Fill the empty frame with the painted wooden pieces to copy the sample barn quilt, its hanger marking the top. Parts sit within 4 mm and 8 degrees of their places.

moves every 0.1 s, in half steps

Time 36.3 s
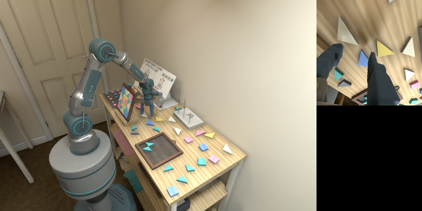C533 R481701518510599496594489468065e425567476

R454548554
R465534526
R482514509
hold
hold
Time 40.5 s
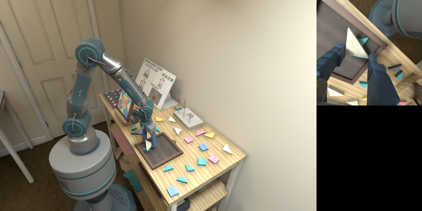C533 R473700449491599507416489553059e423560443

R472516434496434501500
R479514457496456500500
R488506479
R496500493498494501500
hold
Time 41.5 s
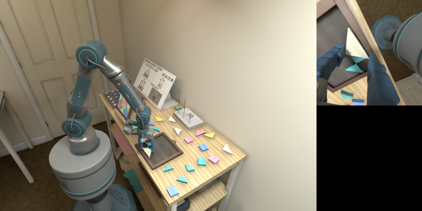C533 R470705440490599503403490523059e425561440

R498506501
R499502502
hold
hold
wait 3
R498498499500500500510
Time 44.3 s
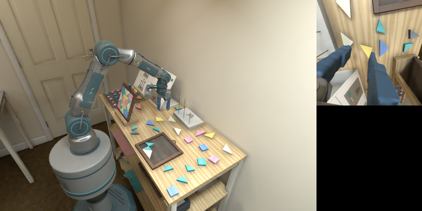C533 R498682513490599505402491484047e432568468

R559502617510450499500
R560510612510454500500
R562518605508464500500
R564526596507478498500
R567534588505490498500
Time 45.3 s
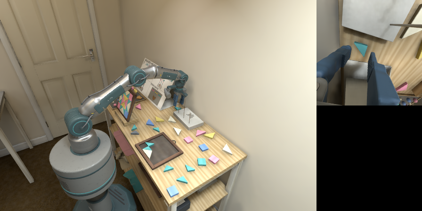C533 R530703550487599507411492454047e461610494

R518536486501500498500
hold
hold
hold
R498504499
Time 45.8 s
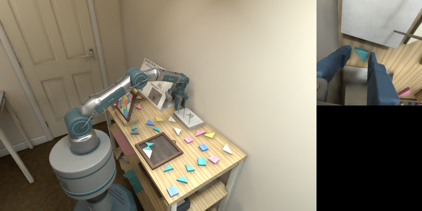C533 R531705549488599508411493454047e463613493

R499510497
R499520497
R498524499
R496518500
R496506500
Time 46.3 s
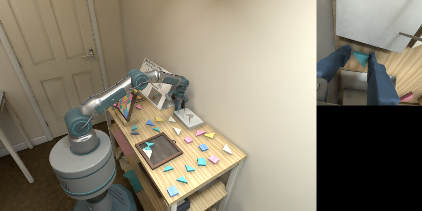C533 R531710549488599507411493454047e464616494

R496498498
R496498498500500500489
R498498499
hold
hold
R496494498
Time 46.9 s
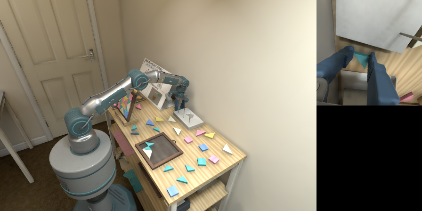C533 R531711549488599508411493454040e464616494

R496478498501500498495
R495456502501502498500
R480432515500514500500
R464422525500528500500
R454424511500546500500
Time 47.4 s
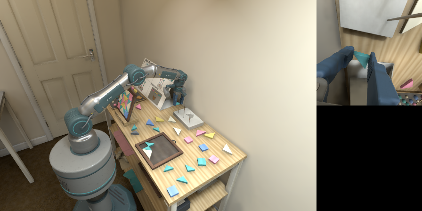C533 R528699552489599509407493463040e460608494

R450434484500560500500
R449446458502572501500
R447456444502578500500
R448466432500580502500
R451474422498580502500
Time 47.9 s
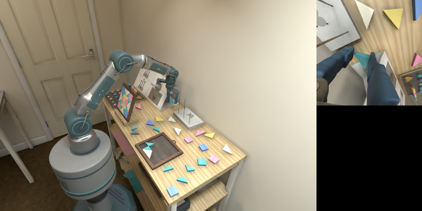C533 R516687542497599514403494525040e446584483

R456482413499580502500
R457490405500580500500
R460498400500580500500
R462504392500582500500
R466510386499582502500
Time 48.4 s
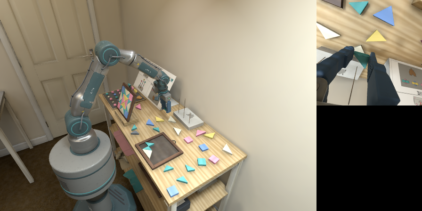C533 R505686514508599513450492586040e433569469

R472514380497582501500
R478518377497580501500
R482522370498580499500
R487526365498580500500
R494528364498582500500
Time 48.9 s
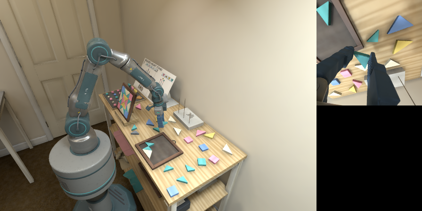C533 R501692482514599506519492598040e427563457

R500530362498582500500
R506530360496580499500
R515530362496576500500
R527530371497570499500
R538532389497556500500
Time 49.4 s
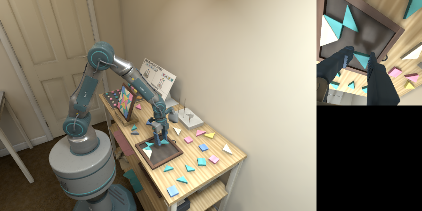C533 R505700448513599496576493565040e433564447

R546530412497540500500
R532518449496520499500
R513506480
hold
hold
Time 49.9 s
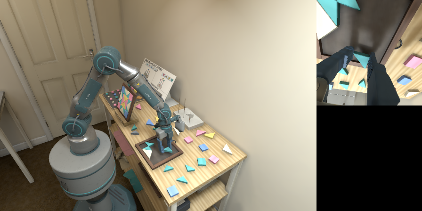C533 R510704439513599492584494555040e440568443

hold
hold
R500496500
hold
hold
hold
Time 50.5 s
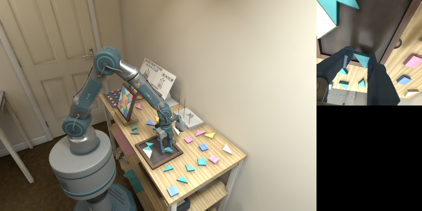C533 R511704439512599492583494555040e440568443

R497516498500498500500
R497530498500496500500
R497528498500496500500
R497514501
hold
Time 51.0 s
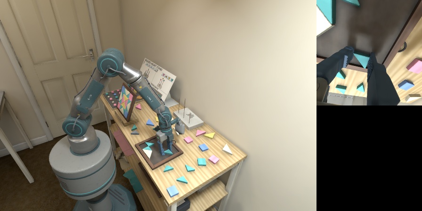C533 R511709439512599493582494557040e443571443

hold
hold
R498498499
hold
R498498499500500500510
R498498499500500500505
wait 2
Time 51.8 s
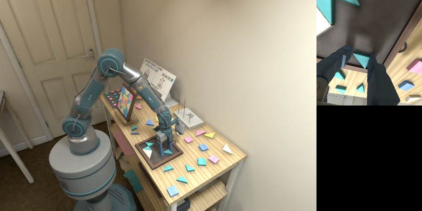C533 R511709439512599493582494557045e443571443

R497488501
R497470501
R507456504499496497500
R523450512499486497500
R546456525499476497503
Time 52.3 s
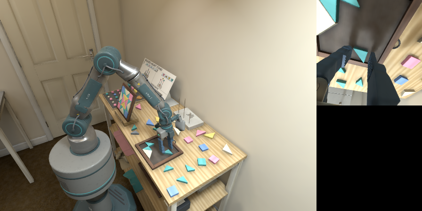C533 R513702440514599493580493560045e440568443

R570460536501464496500
R587468544502456494500
R598472552501450493500
R604478556502446493500
R602482556504446492500
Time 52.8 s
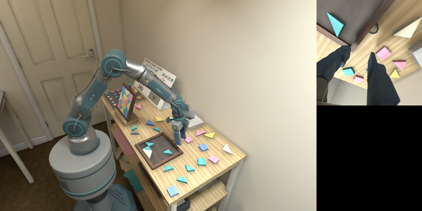C533 R535695452519598500551490586048e447574446

R603490554504446492500
R603496556504446491500
R604502556505446491500
R603506556506446492500
R600512554507448492500
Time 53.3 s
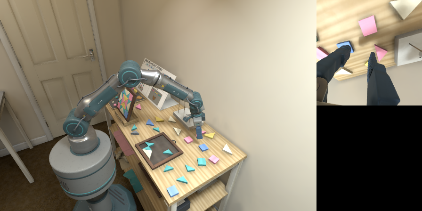C533 R559694465522597512509486599048e463590449

R593520551507452493500
R578526543506460496500
R557534533506468496500
R534530520504480496500
R513516508
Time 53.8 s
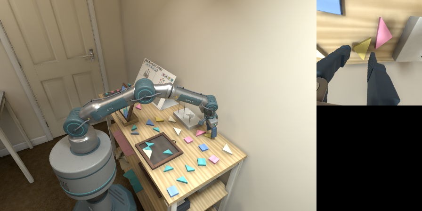C533 R580702477517596524472482594048e477613451

hold
R496496499
hold
hold
hold
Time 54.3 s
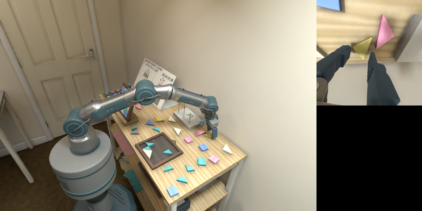C533 R581703477518595524472481594048e478614451

R496496499
hold
R496496499
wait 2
R498506498
R499516496
R498524498
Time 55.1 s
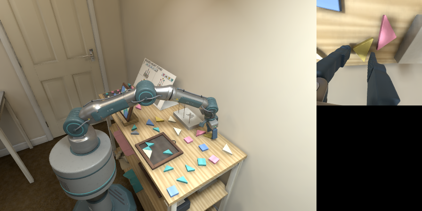C533 R581705476518595524472481594048e478615451

R498524500
R496518499
hold
hold
R496496499500500500488
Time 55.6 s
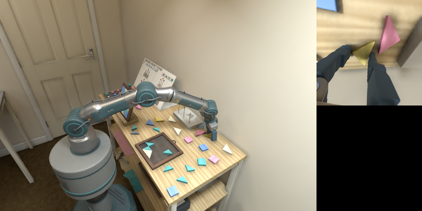C533 R581708476518595524472481594048e479617451

hold
hold
hold
R498492500
R498476500500500498493
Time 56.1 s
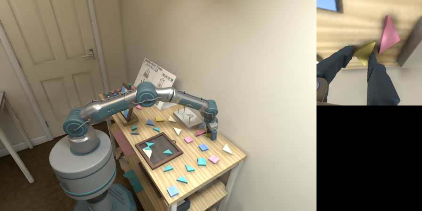C533 R581708476518595524472481594042e479617451

R494460499500498498504
R475460493500488500500
R454472485500476500500
R426480473500460500500
R402480462499446502500
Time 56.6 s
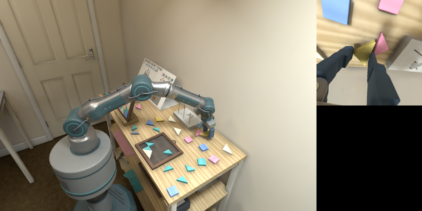C533 R570701472514595528453482586042e474606449

R384484456499436502500
R375486455501432503500
R371490453501430503500
R371490452499428504500
R370492450498426504500
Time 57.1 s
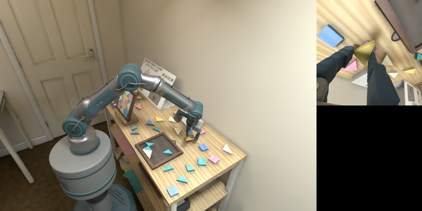C533 R539699461496595531412482544042e462588442

R372494450498428504500
R369496448499428503500
R371498450499428503500
R371500448499428502500
R375502447498428502500
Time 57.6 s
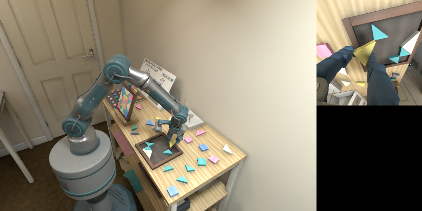C533 R510699449480595524402482490042e450576438

R380504450498432502500
R391506454498438502500
R414510464498450501500
R437512473497464501500
R467508485497480501500
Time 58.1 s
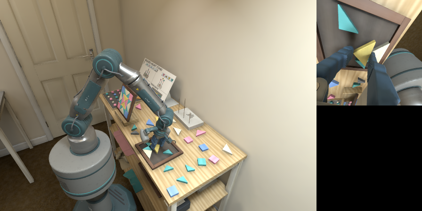C533 R485702438471595510419482444042e441570437

hold
hold
hold
R497510501
R497522501
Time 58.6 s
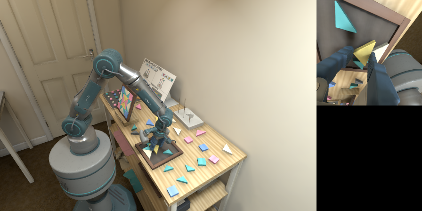C533 R485703438471595509420481443042e441570437

R496522500
R493510501
hold
hold
hold
hold
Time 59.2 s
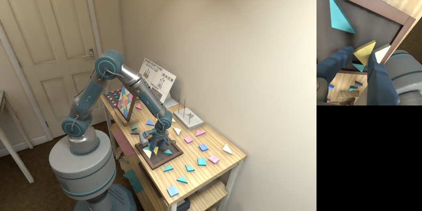C533 R484706438471595509420481443042e443571437

R498498499500500500510
R498498499500500500504
hold
hold
hold
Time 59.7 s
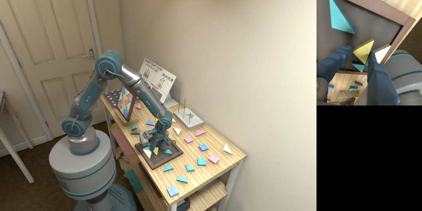C533 R485706438471595509420481443046e443571437

hold
R497488501
R497472501
R507456508498496499519
R527450522495490497500
R555458545492480493500
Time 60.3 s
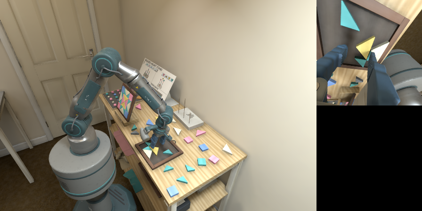C533 R487699440471596507422481441065e440568439

R580470565492470490500
R595484578491464489500
R600498581490462487500
R601510582490462484500
R600522583492462483500
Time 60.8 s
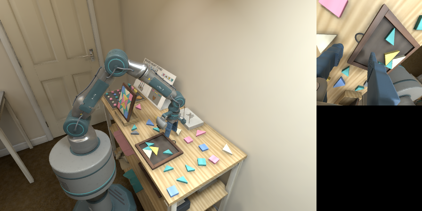C533 R511696459481598491441481421065e448575453

R588534574494466484500
R569546558496474488500
R545540535499482491500
R520522514
hold
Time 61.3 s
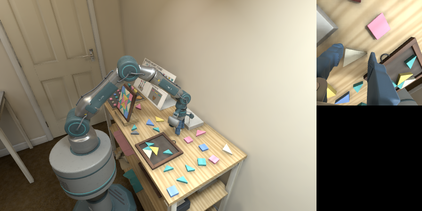C533 R526705472491598484457482412065e457586462

hold
hold
R498510501499500498500
R496520502
R496520500
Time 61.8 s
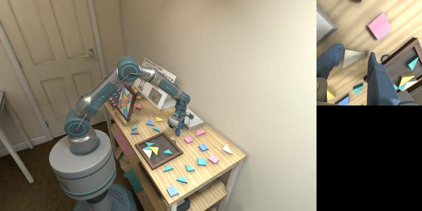C533 R526707472492598484457482412065e458586462

R497508499
hold
R497498499500500500489
hold
hold
hold
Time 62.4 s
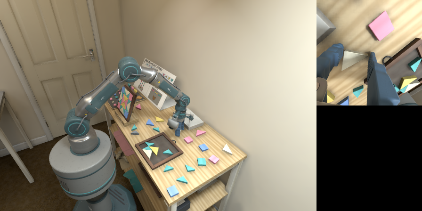C533 R526709472492598484457482412065e459587462

hold
hold
hold
hold
R497494499500500500494
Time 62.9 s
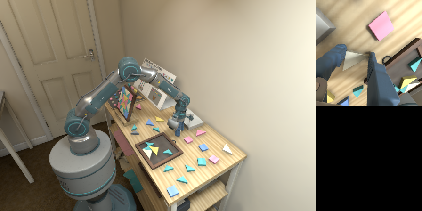C533 R526709472492598484457482412058e459587462

R497478499
R493460499502504499500
R471456493502518499500
R443464484500538500500
R409472474500564500500
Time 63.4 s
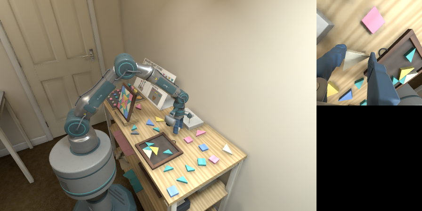C533 R521702471491599486446483418058e453581460

R385478468500582500500
R369484464501592501500
R367490463500594503500
R369498464501594503500
R375506464501590503500
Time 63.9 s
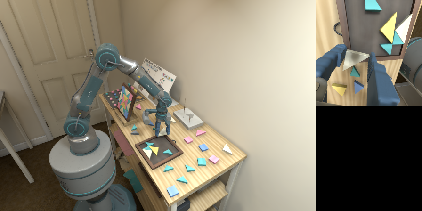C533 R490699462484599497403484480058e436566452

R395512471500574502500
R422516478500554502500
R458512489500530502500
R483504496500512502500
hold
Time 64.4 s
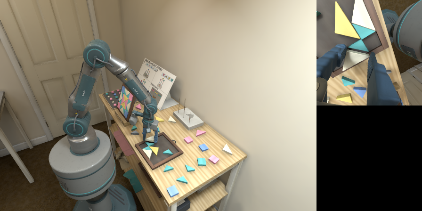C533 R474702457483598504404483521058e428562448

hold
R499502498500496500500
R501508498501494502500
R501514498
R500518498
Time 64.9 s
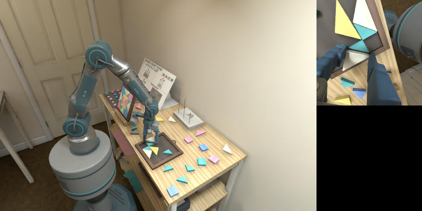C533 R474704457481598504404481519058e431563448

R498514499
R496506499
R496500499
hold
hold
R498498499500500500510
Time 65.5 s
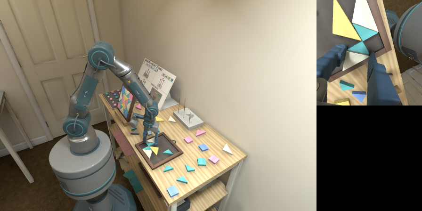C533 R474706457482598503404481519058e432564448

R498498499500500500504
hold
R498498500
R498494500
R498480500
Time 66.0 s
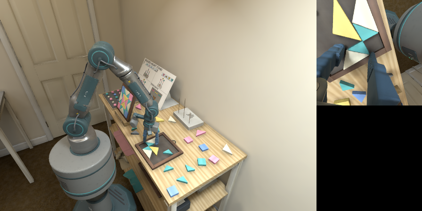C533 R474706457481598503404481519062e432564448

R500464502498502499503
R523454517494508500500
R545454538490514502500
R550462569486524504500
R535468594481532506500
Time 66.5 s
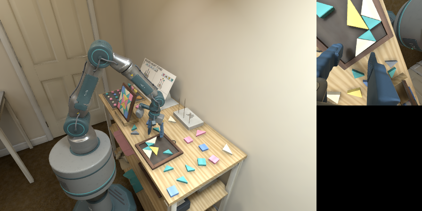C533 R481696464481598499406482530065e431564452

R515472614479536507500
R502476626482536508500
R492480630486532507500
R483484633490524506500
R473490633
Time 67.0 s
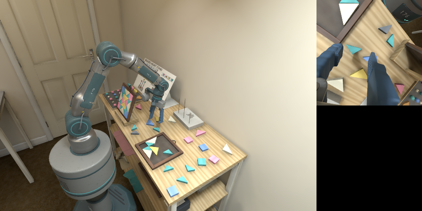C533 R482691496473596489420484557065e435569468

R467496635
R459500633
R452504630
R445508628
R440514624
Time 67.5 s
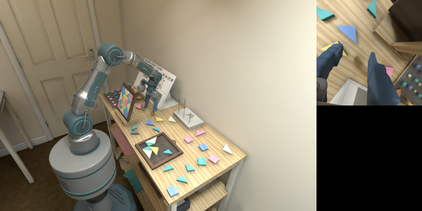C533 R471692532472595489420484558065e432575485

R435520620
R432524613
R428528601
R427532584
R430540554
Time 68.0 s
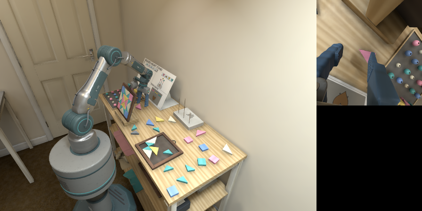C533 R453699558473596489420484558065e427582500

R439544525
R462528506
R484510499
R499498498
hold
